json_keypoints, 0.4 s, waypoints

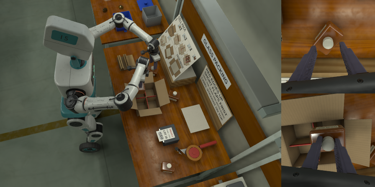R 459 -22 1048, -2 -1 -100, 15 99 -1, 29. L 579 200 963, 8 3 -100, -36 93 0, 56. Base. Camera 339 -853 2454, 7 47 -88, 100 -7 5
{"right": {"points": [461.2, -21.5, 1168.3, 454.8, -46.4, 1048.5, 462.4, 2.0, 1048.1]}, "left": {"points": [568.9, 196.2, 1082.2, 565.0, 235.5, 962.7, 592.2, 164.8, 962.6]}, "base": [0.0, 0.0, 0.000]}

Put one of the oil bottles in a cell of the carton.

{"right": {"points": [459.7, -18.3, 1163.7, 455.7, -28.6, 1043.8, 458.7, -8.6, 1043.7]}, "left": {"points": [566.7, 196.0, 1082.4, 564.8, 235.3, 962.9, 591.9, 164.6, 963.1]}, "base": [0.0, 0.0, 0.001]}
